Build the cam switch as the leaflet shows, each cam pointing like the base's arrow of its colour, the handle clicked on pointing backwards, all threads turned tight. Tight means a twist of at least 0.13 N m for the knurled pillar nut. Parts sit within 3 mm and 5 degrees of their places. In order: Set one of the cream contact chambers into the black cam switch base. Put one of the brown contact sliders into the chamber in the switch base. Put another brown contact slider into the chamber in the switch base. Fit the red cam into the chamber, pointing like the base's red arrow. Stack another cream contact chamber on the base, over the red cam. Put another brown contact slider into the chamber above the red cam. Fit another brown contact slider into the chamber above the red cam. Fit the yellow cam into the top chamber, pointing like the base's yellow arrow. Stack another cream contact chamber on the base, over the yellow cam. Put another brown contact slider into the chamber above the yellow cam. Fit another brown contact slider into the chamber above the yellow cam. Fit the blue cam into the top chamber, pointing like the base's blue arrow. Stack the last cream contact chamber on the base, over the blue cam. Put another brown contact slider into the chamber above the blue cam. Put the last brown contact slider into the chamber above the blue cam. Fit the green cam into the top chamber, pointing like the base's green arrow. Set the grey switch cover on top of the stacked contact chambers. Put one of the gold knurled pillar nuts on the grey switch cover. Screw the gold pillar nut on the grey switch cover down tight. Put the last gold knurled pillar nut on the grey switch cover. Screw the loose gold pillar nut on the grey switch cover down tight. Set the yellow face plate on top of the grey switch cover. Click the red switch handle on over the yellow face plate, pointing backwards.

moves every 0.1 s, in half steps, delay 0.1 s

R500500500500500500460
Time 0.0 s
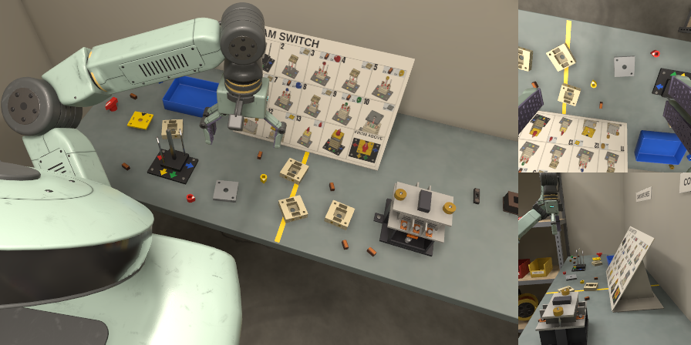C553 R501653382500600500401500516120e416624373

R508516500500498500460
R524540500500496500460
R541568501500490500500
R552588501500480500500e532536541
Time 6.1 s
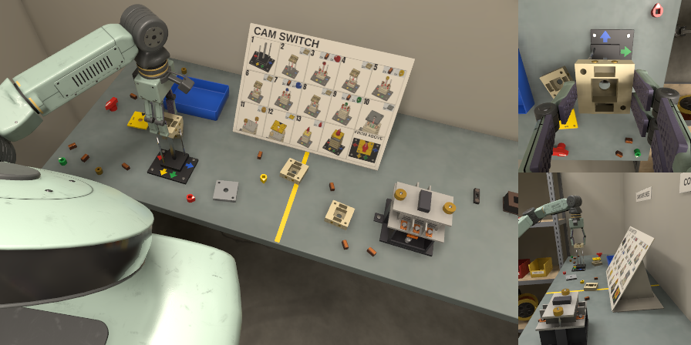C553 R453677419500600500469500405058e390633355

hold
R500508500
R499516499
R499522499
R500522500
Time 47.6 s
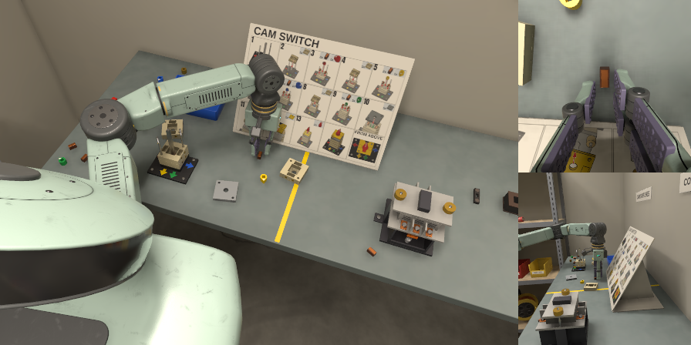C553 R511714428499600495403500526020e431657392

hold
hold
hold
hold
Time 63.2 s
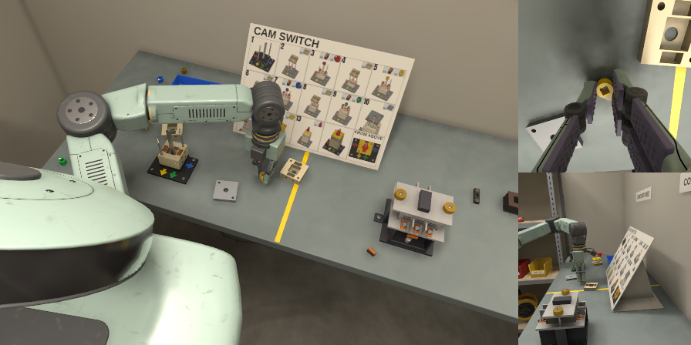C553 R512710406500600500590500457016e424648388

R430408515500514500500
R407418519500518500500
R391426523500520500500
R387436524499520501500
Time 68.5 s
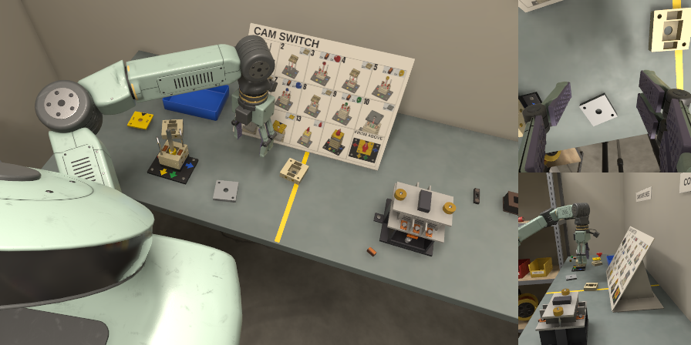C553 R508691414499600500584501445072e423637384

R604564490501492499500e587534537
R591560491501494499500
R563552495
R537538499
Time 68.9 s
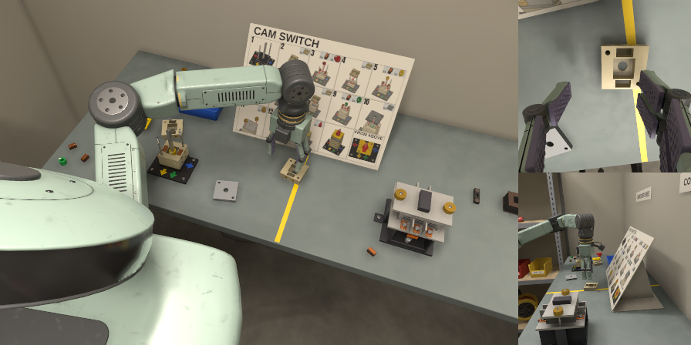C553 R529704412499600500587501450072e441645392

R514518501
R503504500
hold
hold
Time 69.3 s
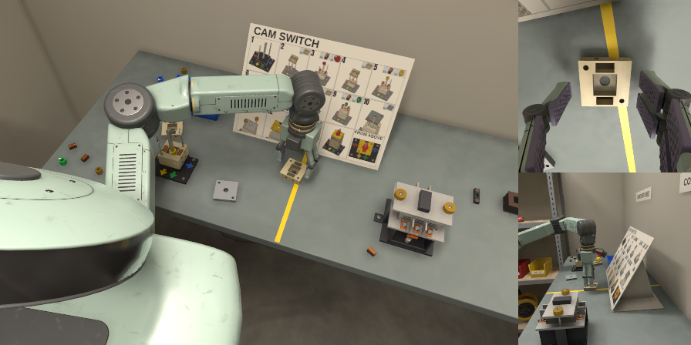C553 R533709411500600500587500451072e445647393

R500508500
R500516500
R500520500
R500516500
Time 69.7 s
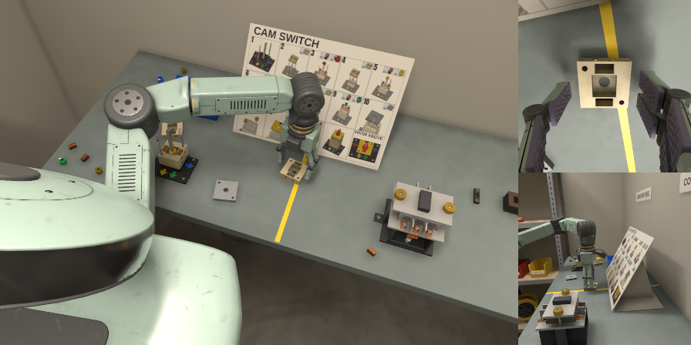C553 R534710411500600500587500451072e445648394

R500510500
R500506500500500500482
hold
hold
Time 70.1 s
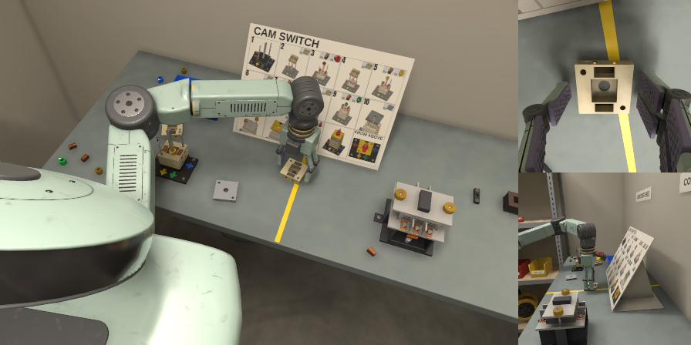C553 R534712411500600500587500451071e445649394

hold
hold
hold
R499496501
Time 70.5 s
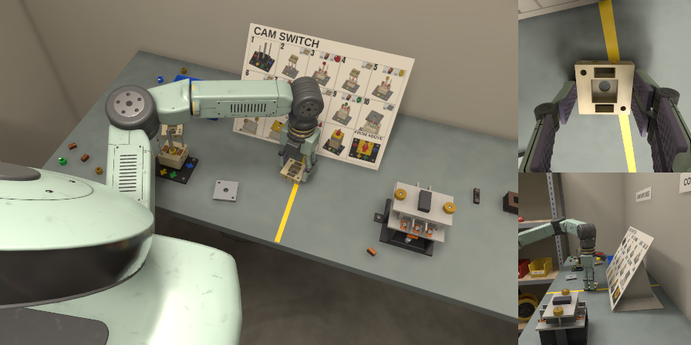C553 R534713411500600500587500451058e445649394

R496472501
R487444501500504500500
R462422502500516500500
R435418505500528500500
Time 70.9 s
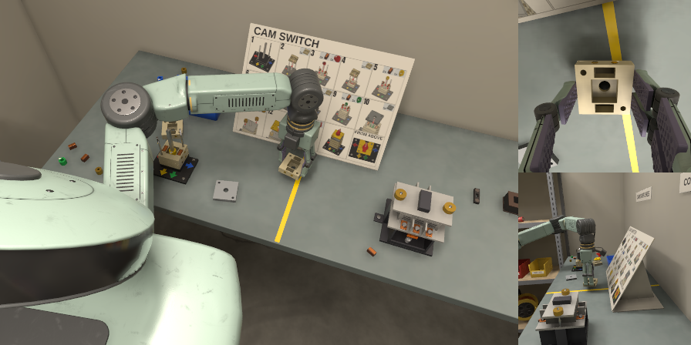C553 R532705412500600500586500449058e444647393

R409426509499544501500
R395440509499556501500
R392452509499560501500
R389456508499562501500
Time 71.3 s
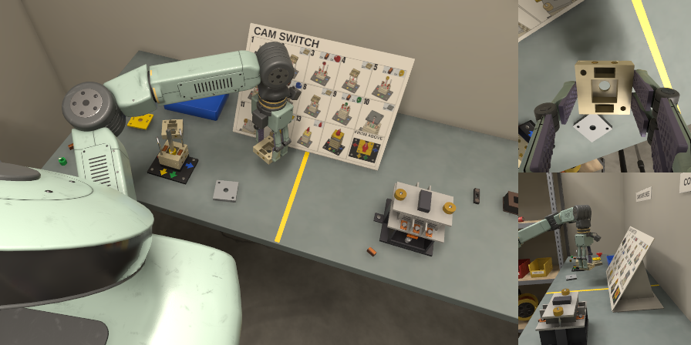C553 R513691413501600500565500424058e429642388

R388456510499564501500
R389458511499562501500
R386456511500564503500e425490449
R388456510500564503500e431488447
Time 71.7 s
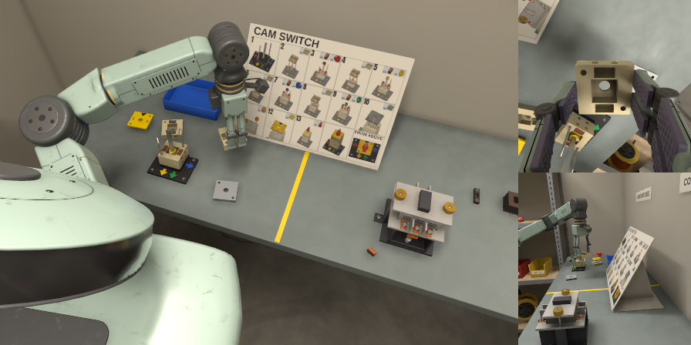C553 R490682415501600500526500403058e412643380

R388456510500562500500e436482442
R388460510500560500500e441484440
R386468508499552501500e445478436
R395482509500540503500e452484441
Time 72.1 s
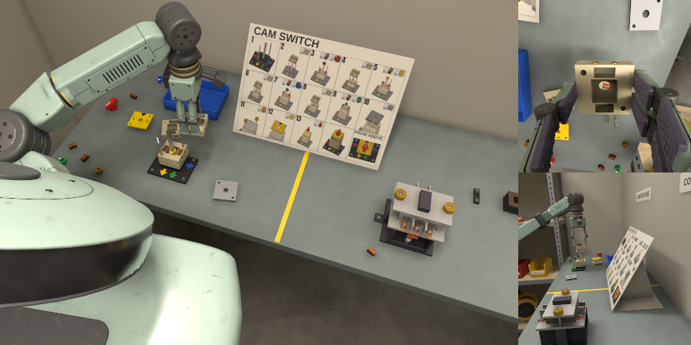C553 R467673417501600500482500402058e398640368

R426512508499522501500e464504460
R456532505500510500500e474516477
R484530503
hold
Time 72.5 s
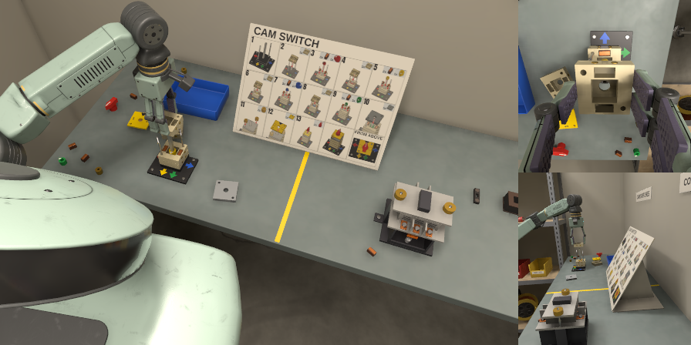C553 R453676418500600500468500405058e390640360

R501500499
hold
hold
R500500500
R500504500
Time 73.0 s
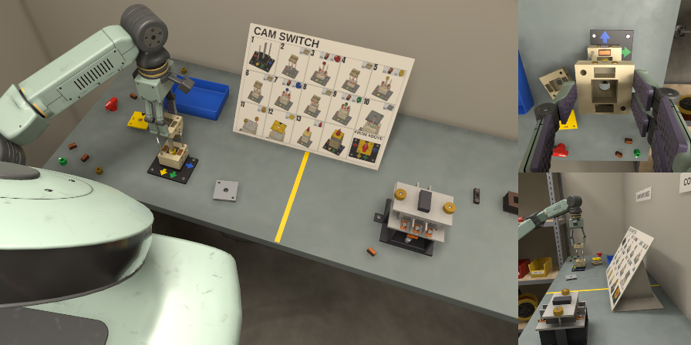C553 R453677418500600500469500405058e389641359

R500512500
R500518500
R500522500
R500522500
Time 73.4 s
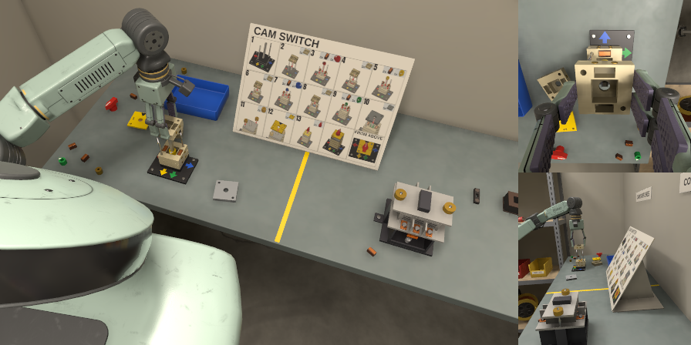C553 R453679418500600500469500405058e389642359

R500522500
R500524500
R500532500
R500540500
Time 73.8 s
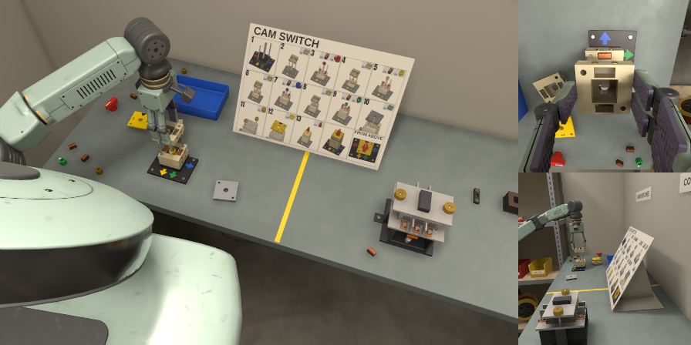C553 R453684418500600500469500405058e388644359

R500552500
R500554500
R500546500
R500534500
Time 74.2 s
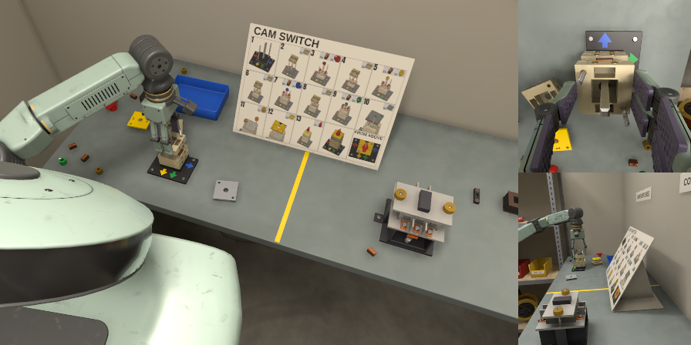C553 R453695419500600500469500405058e387649359

R500522500
R500512500
hold
hold
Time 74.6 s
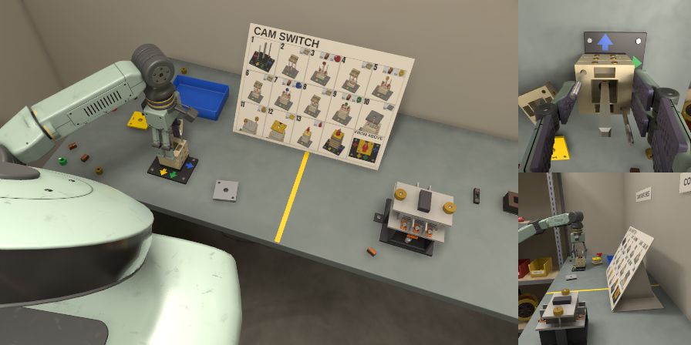C553 R453699418500600500469500405058e386652360

R500500500500500500510
R500500500500500500508
hold
hold
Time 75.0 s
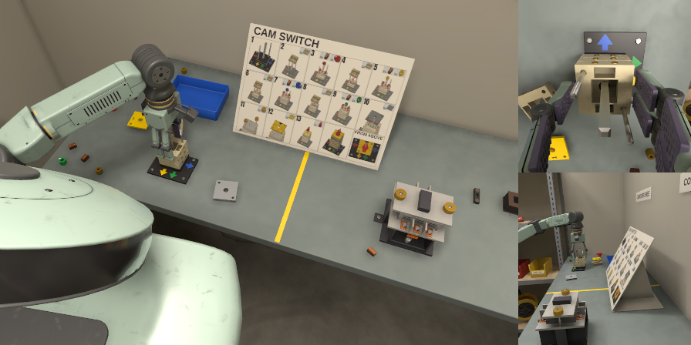C553 R453699418500600500469500405066e386652359

R500484500
R500458500
R500432500
R500416500
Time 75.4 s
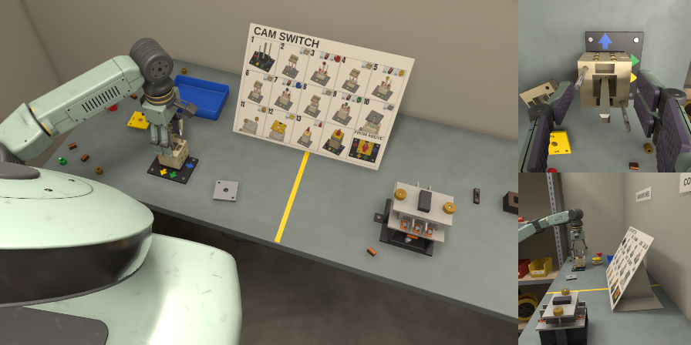C553 R453693418500600500469500405066e386650359

R500408500499498501500
R496396498499492501500
R477398499500478500460
R445416499501458499460
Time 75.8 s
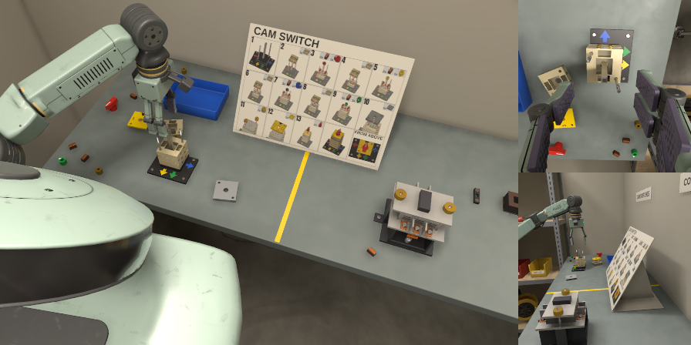C553 R453673418500600500472500404066e390640359

R418462499500444497460
R404520498500434497460
R401564498499432499465
R400580499499430499500
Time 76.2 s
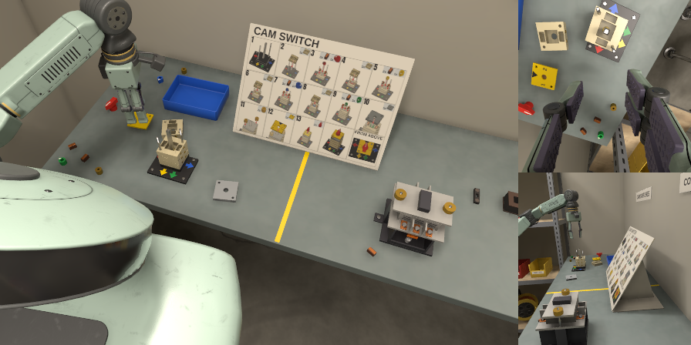C553 R436669418502600501513500401042e386636350

R402580499500430497500
R401580498501430499500
R401578498501432499500
R402578499501432499500
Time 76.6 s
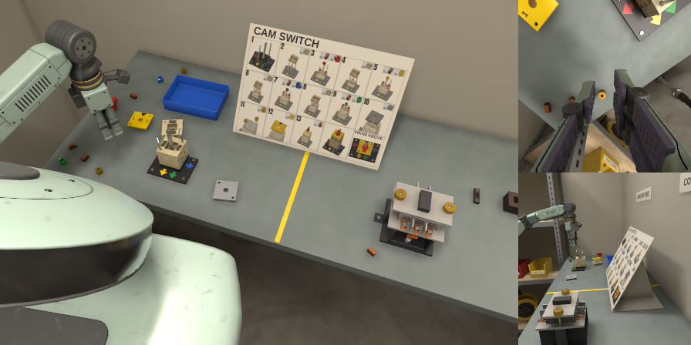C553 R416686418503600502558500419020e377643338

R404578498503438500500
R407578498503446500500
R421572499503462500500
R443562500500480500500
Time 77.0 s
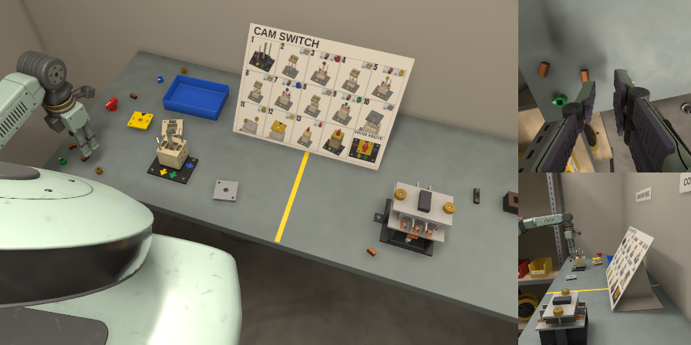C553 R396702417503600504587500450020e372649329

R466544498
R486518499501500501500
hold
hold
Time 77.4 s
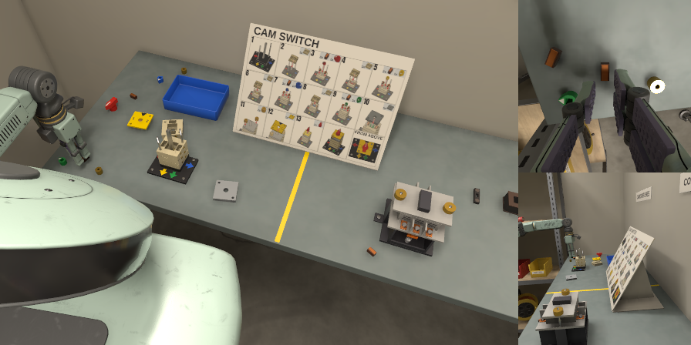C553 R390709417503600505589500455020e370654326

R500500500500500500500
R500506500
R500514500
R501520501
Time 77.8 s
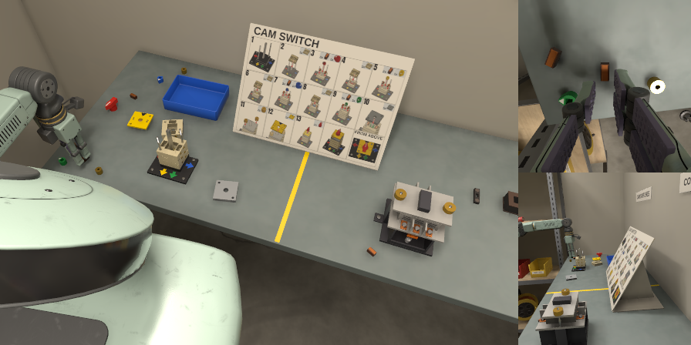C553 R390710417502600505589500455020e370654326

R501518501
R500514500
R500508500
R500506500
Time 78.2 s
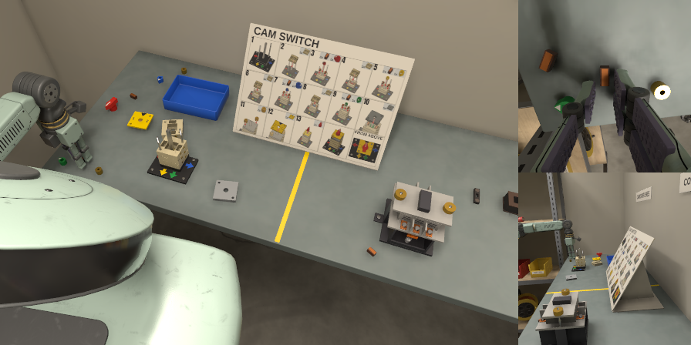C553 R390713417502600505589500454020e370656326

hold
hold
R500498500500500500489
hold
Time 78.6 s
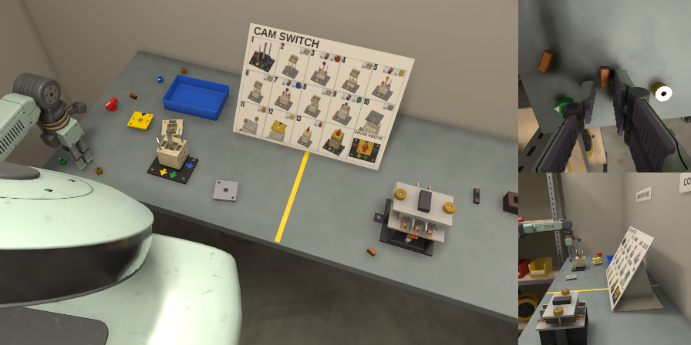C553 R390714417502600505589500454020e370656326

hold
hold
hold
hold
R510474499
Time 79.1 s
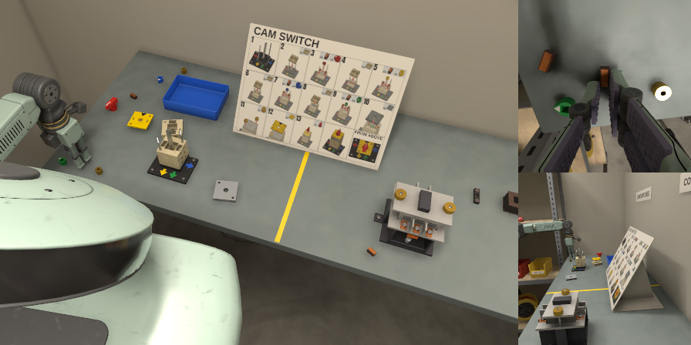C553 R390714417502600505589500454010e370656326

R523446498
R551426497500498500500
R578422494500496500500
R597426494500494500500
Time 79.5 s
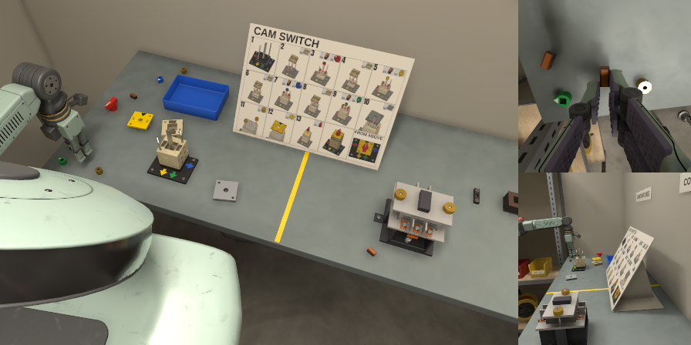C553 R395705417502600505589500455010e371651327

R601430492500492500500
R605430491500490500500
R604432490499490499500
R607430490499490499500
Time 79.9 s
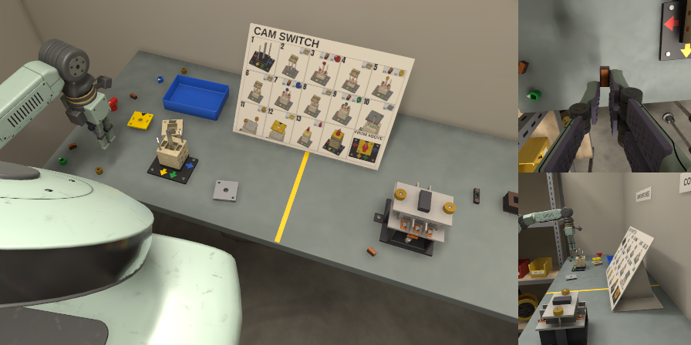C553 R415690415502600505592501460010e375641332

R602432491499490499500e532466544
R604430493500490500500e534478556
R602436494500492500500
R608450494499492499500e542478562
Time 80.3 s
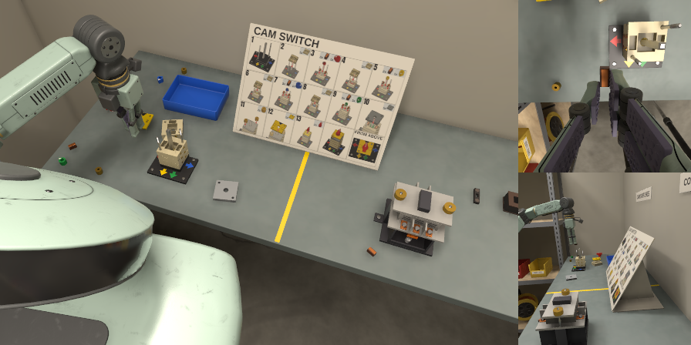C553 R437676413501600505594501467010e382633340

R602480494499494499500e538498563
R572530497499496499500e519520548
R537572499e499532525
R510590502
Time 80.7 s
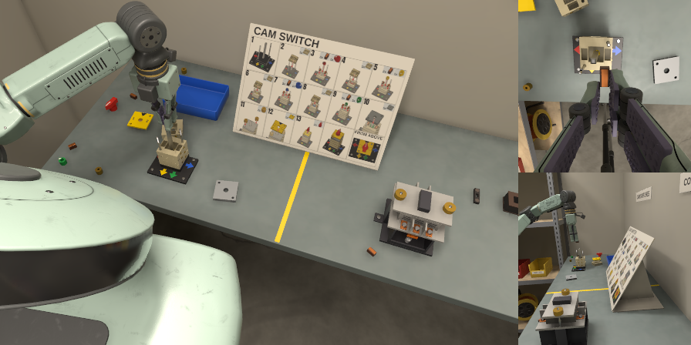C553 R457671412501600505596500471010e389632352

R501590504501500499500
R497580506
R494562505
R496536504
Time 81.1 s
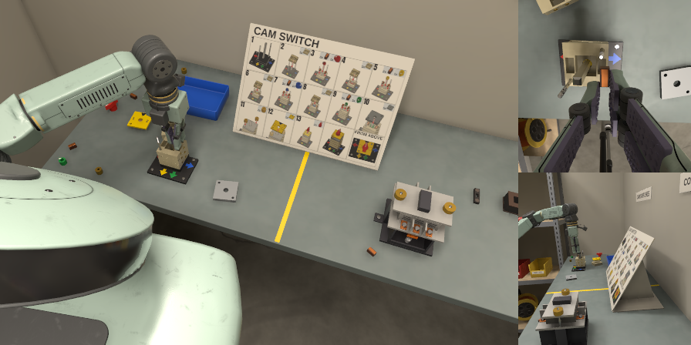C553 R458689413501600505596500471010e387639354

hold
hold
hold
hold
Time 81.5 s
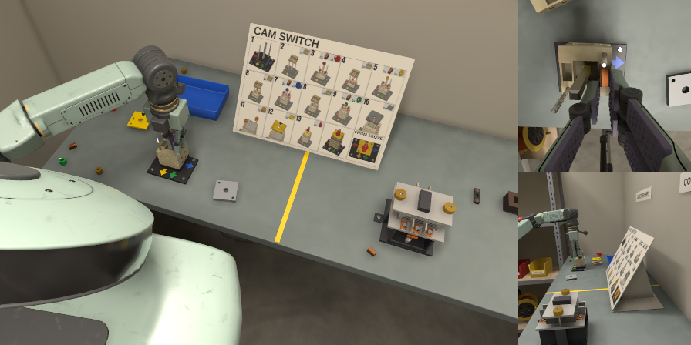C553 R457694413502600505596500471010e386641354

hold
R499504501500502500500
R499510501
R499512501500502500500
R500512500
R500510500
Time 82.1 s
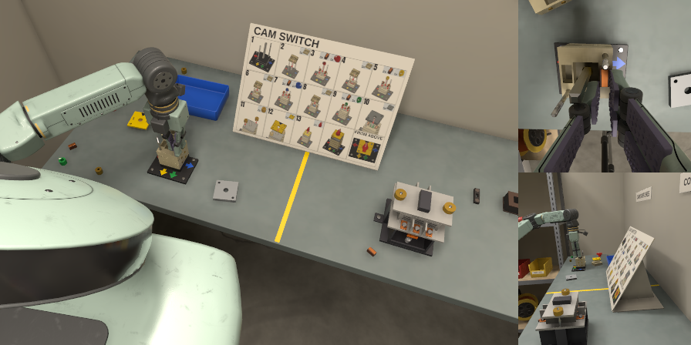C553 R457695414502600505595500470010e386642354

R500510500
hold
hold
hold
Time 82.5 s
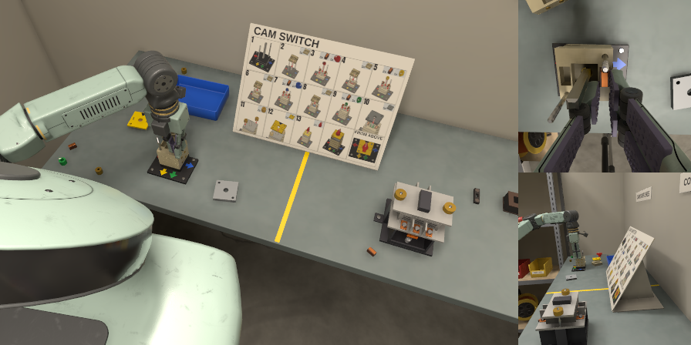C553 R457697414502600505595500470010e385643354

R500500500500500500505
hold
hold
hold
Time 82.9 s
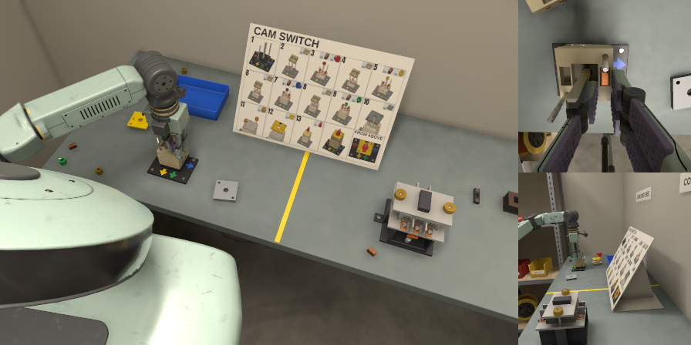C553 R457697414502600505595500470015e385643354

R500488497
R503462494
R503434492
R503416494
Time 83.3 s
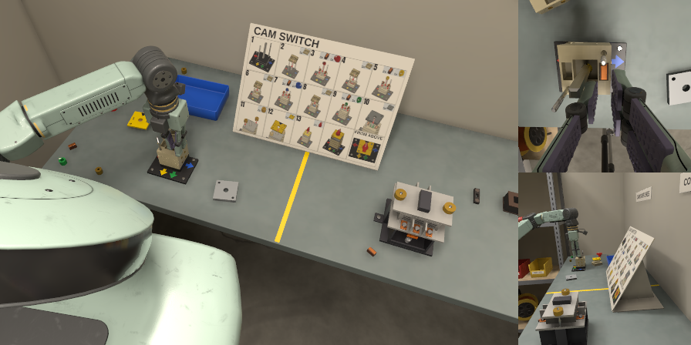C553 R457692413502600505595500470015e386641354

R513414491500504500505
R542424478499510501500
R574448466499520501500
R597486455501534501500
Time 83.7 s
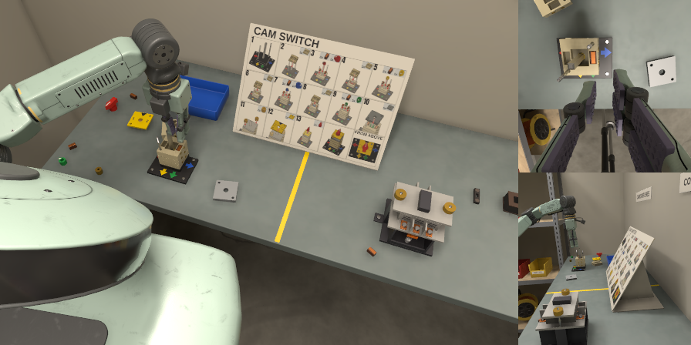C553 R463675409502600505594500466020e389633354

R609516448501548501500
R610532446501560501500
R612534448501568501500
R612536451501570501500
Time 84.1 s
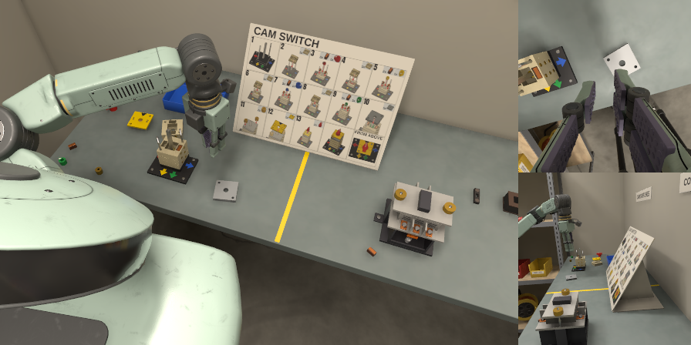C553 R484678399502600506576502435020e398631363

R613536449501572501500
R610536449503570500500
R610534446503572500500
R610534446503572500500
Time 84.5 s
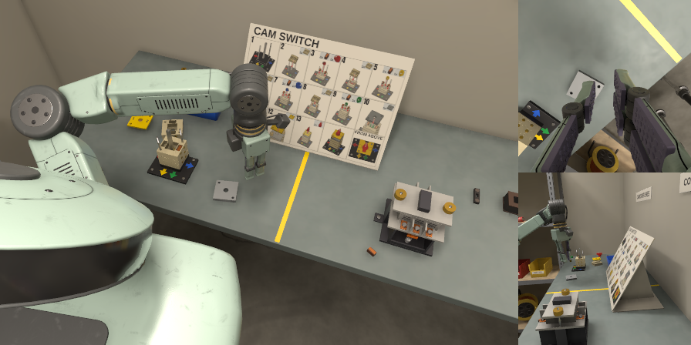C553 R507686389503600506535505406020e414634377

R613536444503572500500
R610534446503568497500e607528547
R613534444503572497500
R615534445503572497500
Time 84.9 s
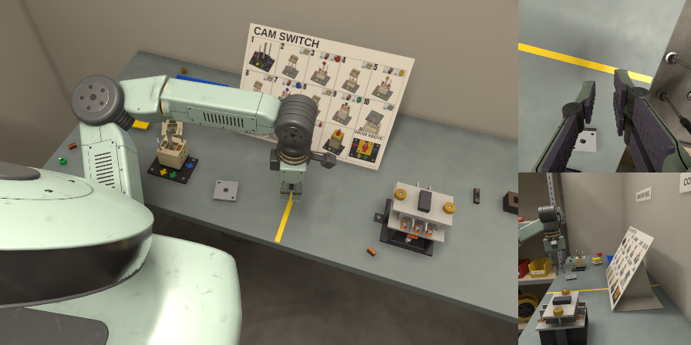C553 R530693377506600506485507401020e435637388

R615534445503570497500
R615534445503568497500
R613536446502560496500
R610538446502546496500
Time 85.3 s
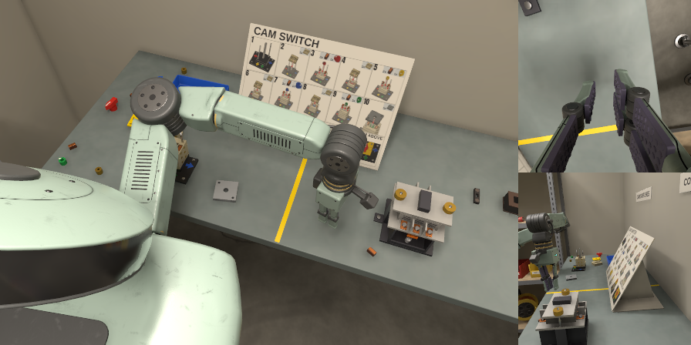C553 R554700366509600504440509421020e460643393

R597538453502530496500
R575538464500518497500
R549532480
R522518494
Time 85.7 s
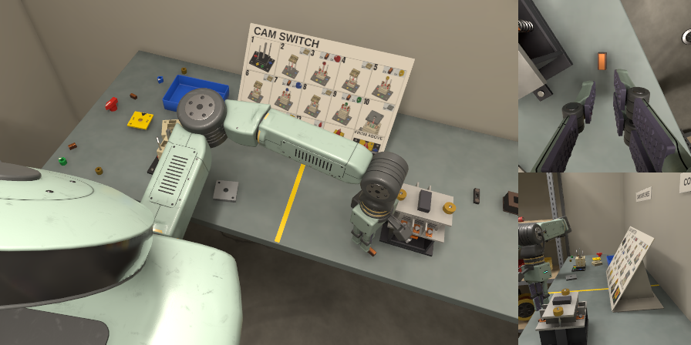C553 R572708356510599503425509434020e481648391

hold
R499498501501500499500
hold
R500504500
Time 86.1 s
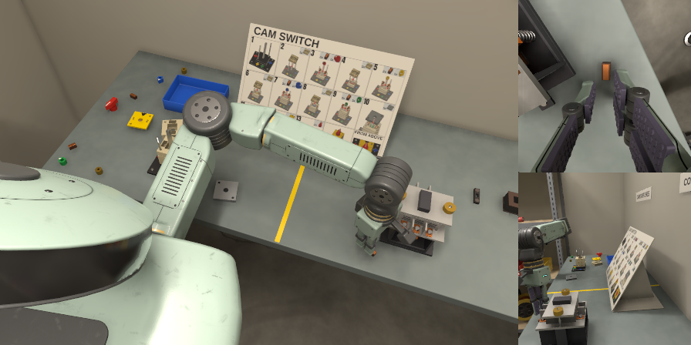C553 R573709356511599503425510434020e484649391

R500514500
R500520500
R500520500
R500516500
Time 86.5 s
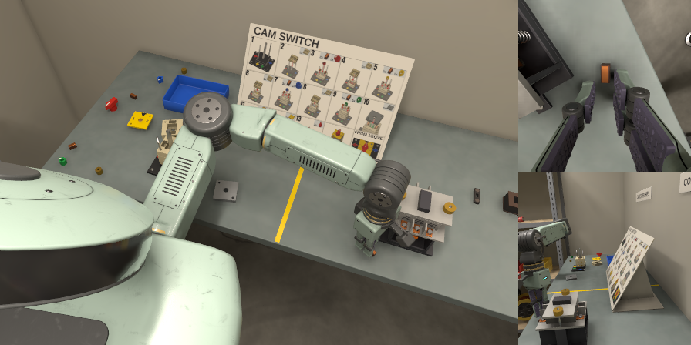C553 R573712356511599503425510434020e484650391

R500512500
hold
hold
R500500500500500500489
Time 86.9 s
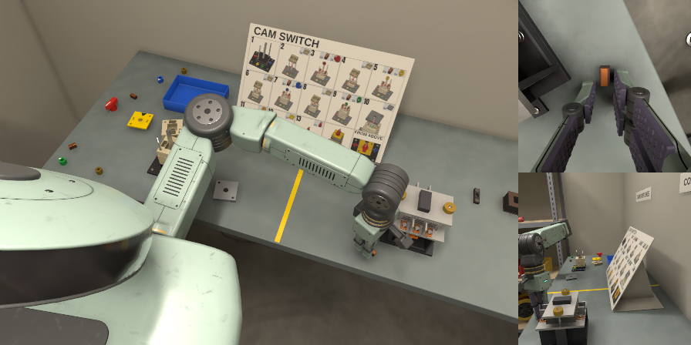C553 R573714356511599503425511434020e484651391

hold
hold
hold
hold
